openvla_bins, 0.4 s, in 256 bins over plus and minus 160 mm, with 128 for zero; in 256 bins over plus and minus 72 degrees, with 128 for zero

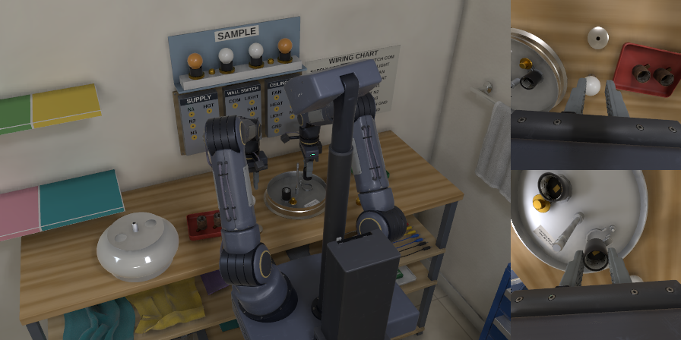R 193 1 1840, 3 81 58, -13 -57 81, 33. L -17 55 1680, 3 81 59, -95 20 -23, 27. Base. Camera 2042, -3 -81 -58

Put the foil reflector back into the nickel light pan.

128 128 128 128 128 128 63 61 137 97 128 122 124 61 128 128 128
